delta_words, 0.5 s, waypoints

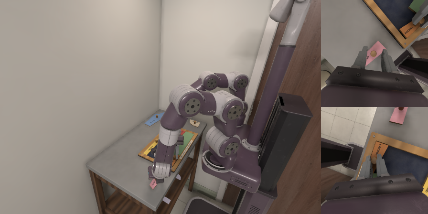R 99 653 684, -1 88 -47, -100 0 2, 16. L 1 650 549, -8 84 53, 99 0 16, 40. Base. Camera 691, 1 44 90, 100 -3 0

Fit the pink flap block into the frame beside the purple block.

R right 2 down 7 near 2 close 16 L down 15 tipaway 0 close 40 B500500500
